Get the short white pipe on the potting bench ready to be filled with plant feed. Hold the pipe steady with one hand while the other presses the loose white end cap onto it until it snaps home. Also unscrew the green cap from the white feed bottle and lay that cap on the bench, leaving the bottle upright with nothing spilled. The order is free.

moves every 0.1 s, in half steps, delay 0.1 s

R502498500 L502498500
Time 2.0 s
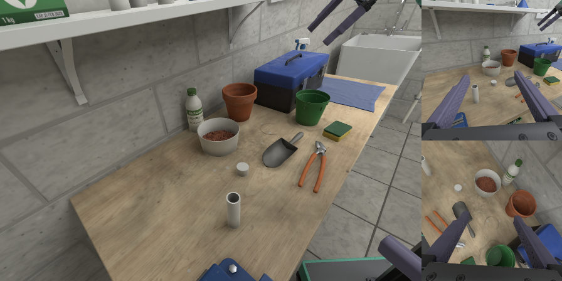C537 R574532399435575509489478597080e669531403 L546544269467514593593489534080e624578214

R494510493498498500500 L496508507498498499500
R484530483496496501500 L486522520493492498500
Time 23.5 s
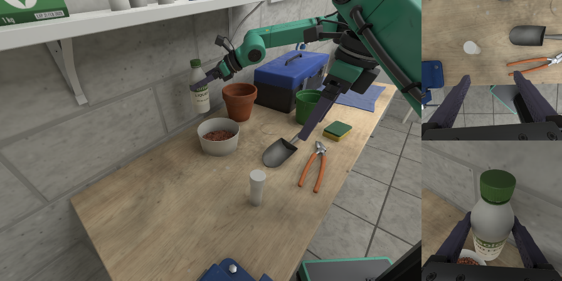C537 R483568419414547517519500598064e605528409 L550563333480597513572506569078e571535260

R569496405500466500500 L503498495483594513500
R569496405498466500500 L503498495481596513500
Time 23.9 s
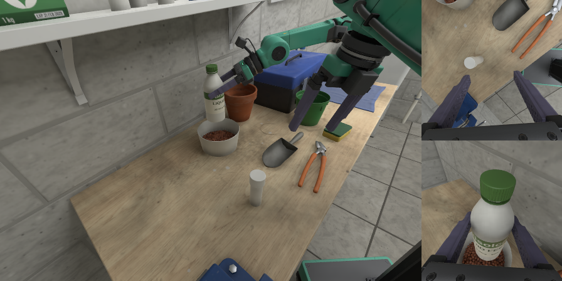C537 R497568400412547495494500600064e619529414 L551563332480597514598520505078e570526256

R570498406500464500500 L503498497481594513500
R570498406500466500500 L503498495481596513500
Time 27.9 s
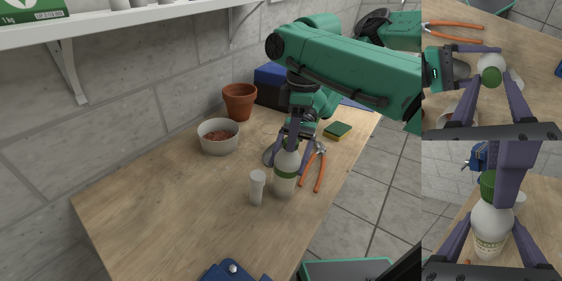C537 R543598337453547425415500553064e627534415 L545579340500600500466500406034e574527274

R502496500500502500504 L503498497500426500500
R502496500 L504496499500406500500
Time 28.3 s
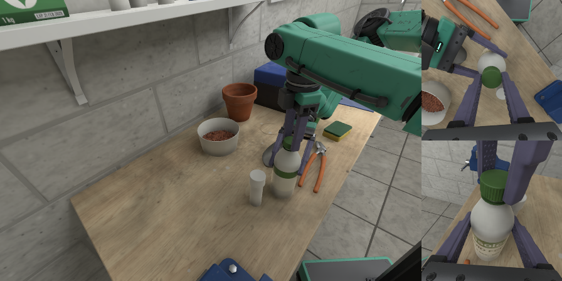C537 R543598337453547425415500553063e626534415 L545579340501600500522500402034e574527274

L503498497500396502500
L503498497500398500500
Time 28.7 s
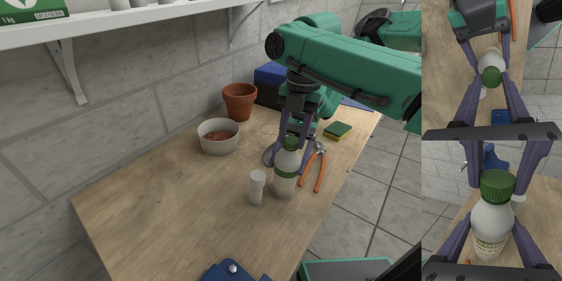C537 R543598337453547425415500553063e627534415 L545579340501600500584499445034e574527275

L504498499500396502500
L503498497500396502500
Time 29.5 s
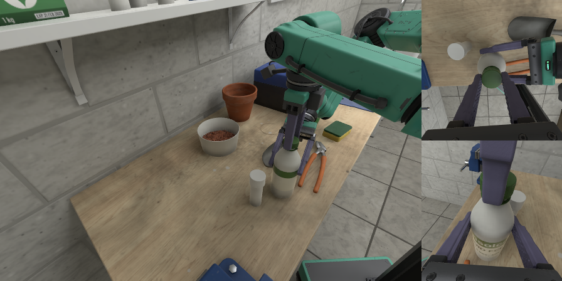C537 R543598337453547425415500553063e627534415 L545579340501600500558499582034e574528275

L501498498499396502500
L501498498499396502500
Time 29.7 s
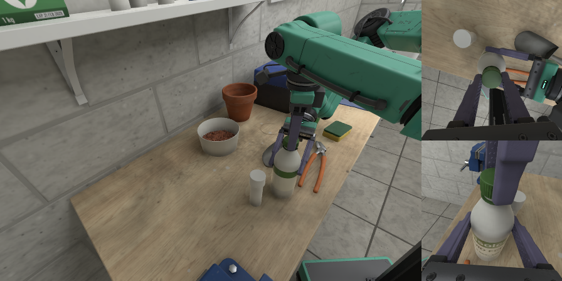C537 R543598337453547425416500553063e627534415 L545579340501600501523499597034e574528274

L503496497499396502500
L503496495499396502500
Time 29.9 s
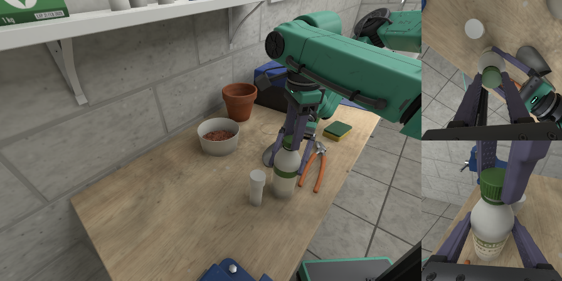C537 R543598337453547425415500553063e627534415 L545579341501600500484500599034e574528275

L501494496500396502500
L501494496500396500500
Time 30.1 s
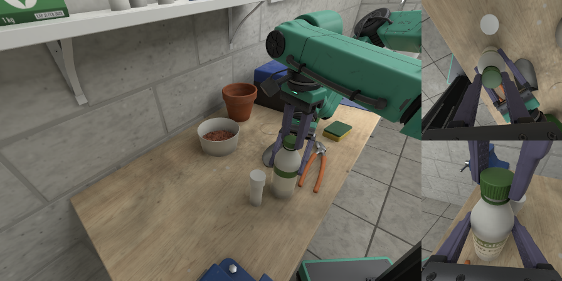C537 R543598337453547425415500553063e627534415 L546578341500600501449500586034e574528274

L501494498498396500500
L503492497498396500500
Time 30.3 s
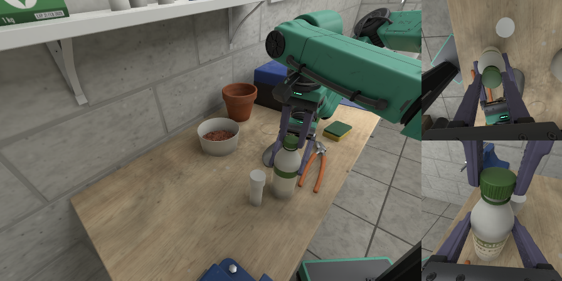C537 R543598337453547425415500553063e627534415 L545578340501600501420500560034e574528274

L503492497500396500500
L503490497500404500500
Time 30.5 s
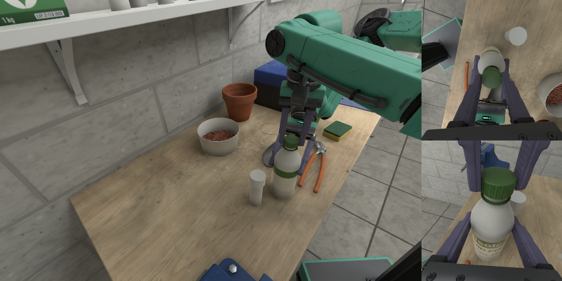C537 R543598337453547425415500553063e627534415 L545578340500600500403500526034e574528275

L503494497500440500500
L503498497500478500500
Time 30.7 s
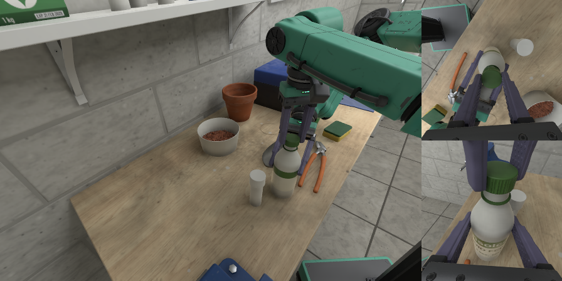C537 R543598337453547426416500553063e627534415 L545577340500600500400500493034e574528275

hold
hold
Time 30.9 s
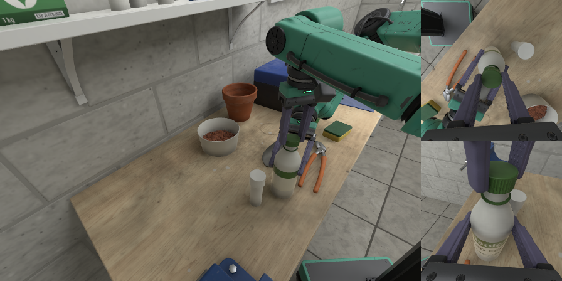C537 R543598337453547425415500553063e627534415 L545577340500600500401500489034e574528275

L503476497
L502456493500498502500
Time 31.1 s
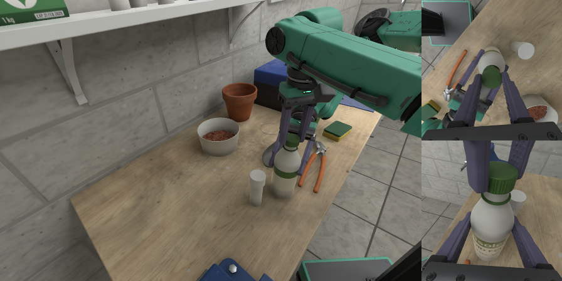C537 R543598337453547425415500553063e627534415 L545577340501600500401501489034e574528275

L493454473500494502500
L481464447500488500500
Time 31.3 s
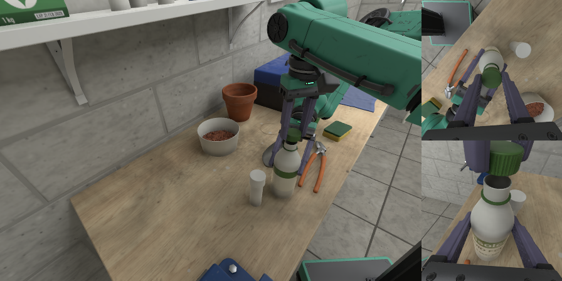C537 R543598337453547425415500553063e627534415 L545572340500600500401500488034e574526275

L469484423500482498500e487508448
L461506411500478500500
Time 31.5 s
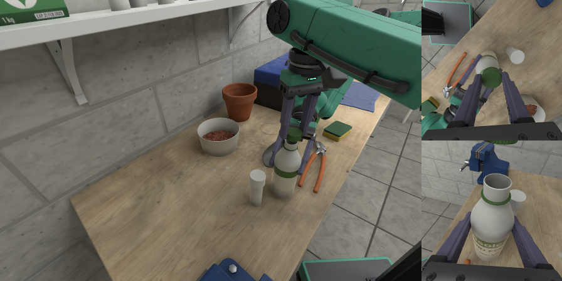C537 R543598337453547425415500553063e627534415 L542568333500600500401500483034e573524271

L466536420500480500500
R501494498 L476560436498482500500
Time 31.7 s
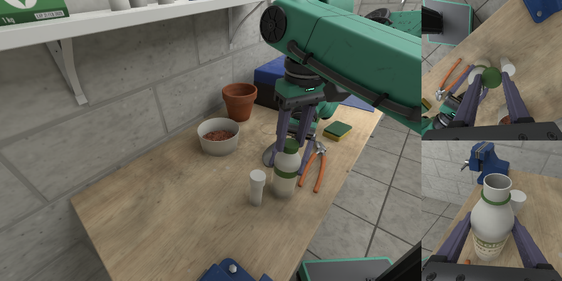C537 R543598337453547425415500553063e627534415 L537570324499600501403500475034e571527263

R499476504498502500500 L484578452498484500500
R495456512498508500500 L487590464500486500500
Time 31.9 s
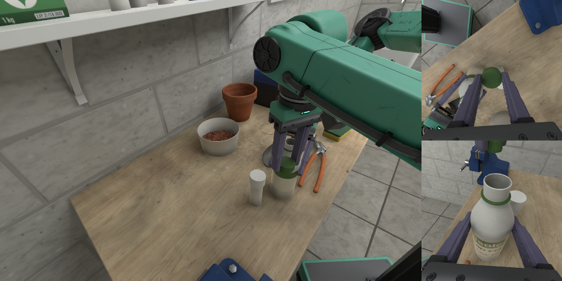C537 R543597337453547425416500554063e627534415 L534578318500600500405500468034e570530257

R482444527500516500500 L488594468500488500500
R465438544500524502500 L488592468500488500500
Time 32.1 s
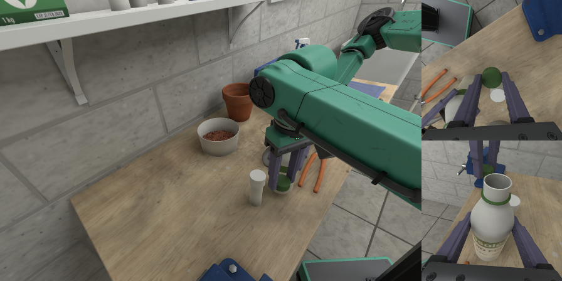C537 R542592339450547427418501557063e629534415 L533588315500600500407500464034e570535254

R451442562500530502500 L490586469500488502500
R444446572498534500500 L491580471500490502500
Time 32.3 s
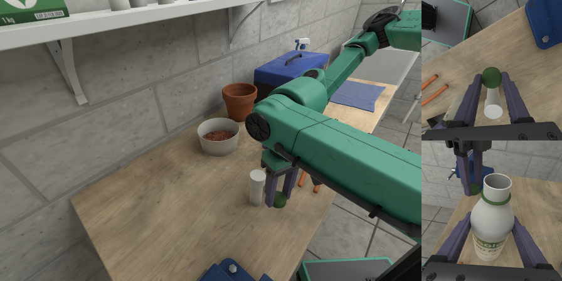C537 R537586345443547433424500565063e633533415 L531598311500600500409500460034e571540252

R441450577498536500500 L495572481
R439450579500538500500 L498564490500496500500
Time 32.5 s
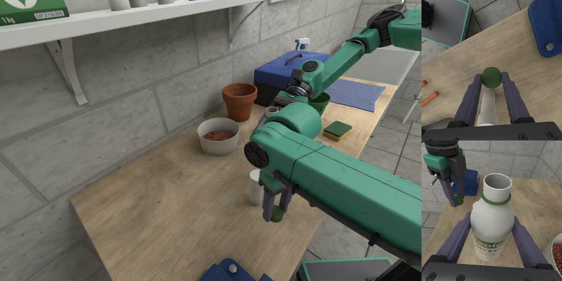C537 R531581353435547441433500574063e635533415 L530607309500600500410500457034e572543250

R441450577500538500500 L501560496
R441450577498538500500 L501554498
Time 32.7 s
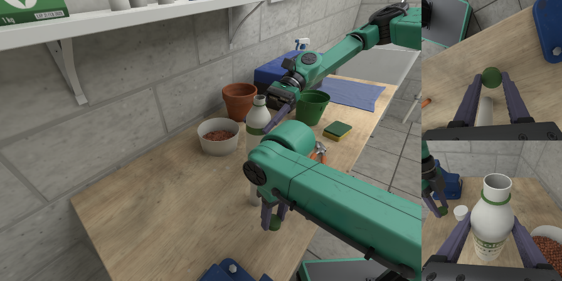C537 R524576362427548451444500583063e635531415 L530614308500600499410500456034e573546250

R439456579499538502500 L503544497
R438466583500536500500 L503532497
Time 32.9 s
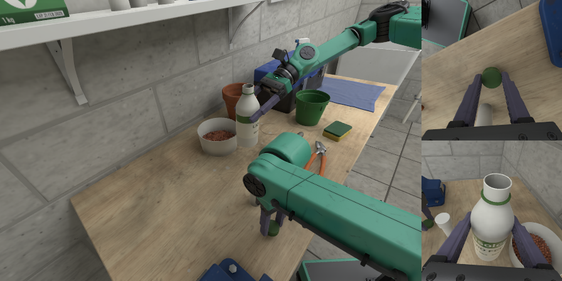C537 R518572371421547461456500590063e634530415 L530620308500600499411500455034e573549251

R435478586500536500500 L501516498
R433488589500536500500
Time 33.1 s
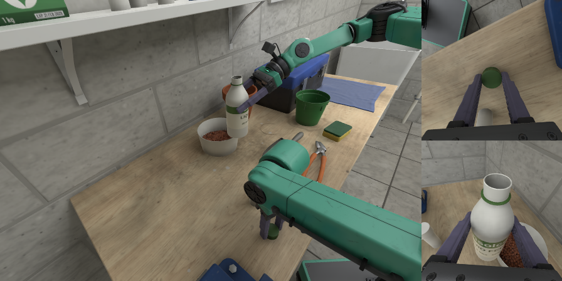C537 R511569380417547472468500595063e631529415 L530623308500600500410500456034e574550252

R433492589500536500500
R436494590500536500500
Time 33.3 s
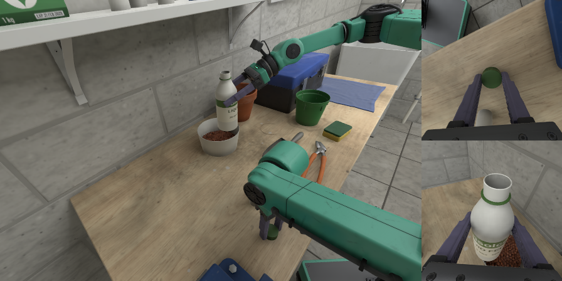C537 R503569390414547483480500598063e626530415 L529623308500600500410500456034e574551252

R438492590500536502500
R437492588500536502500
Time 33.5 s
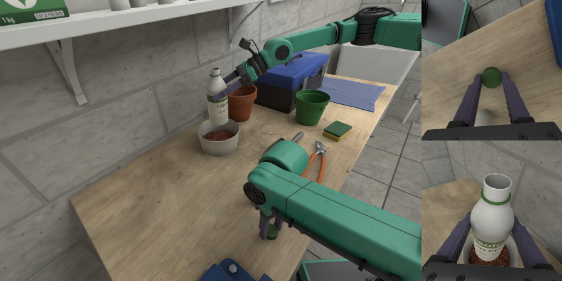C537 R496569400412547494494500600063e621531414 L529623308500600500410500456034e574551252

R437492588500536500500e431504480
R439494587500536500500 L503498497
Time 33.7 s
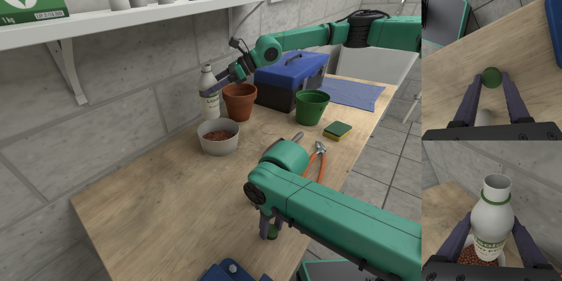C537 R489568410412547506507500600063e615533413 L530623308500600500410500456034e574551252

R444498582500536502500
R452512572500536500500
